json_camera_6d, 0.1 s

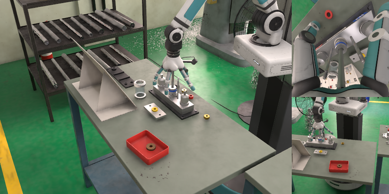R 130 -67 1496, 3 84 54, -86 30 -42, 158, tips 0 -86 147, 111 -36 131, 51 71 147, -51 71 147, -112 -36 130. Base. Camera 857, -3 -84 -54
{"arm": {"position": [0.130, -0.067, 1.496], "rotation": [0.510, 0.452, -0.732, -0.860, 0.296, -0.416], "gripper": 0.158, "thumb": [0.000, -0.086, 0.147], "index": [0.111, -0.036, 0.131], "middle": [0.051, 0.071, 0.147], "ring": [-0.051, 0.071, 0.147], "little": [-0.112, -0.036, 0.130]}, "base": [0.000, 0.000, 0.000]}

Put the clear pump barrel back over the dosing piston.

{"arm": {"position": [0.129, -0.093, 1.478], "rotation": [0.510, 0.452, -0.732, -0.860, 0.295, -0.416], "gripper": 0.139, "thumb": [0.000, -0.074, 0.147], "index": [0.113, -0.037, 0.129], "middle": [0.045, 0.062, 0.147], "ring": [-0.046, 0.063, 0.147], "little": [-0.113, -0.037, 0.129]}, "base": [0.000, 0.000, 0.000]}
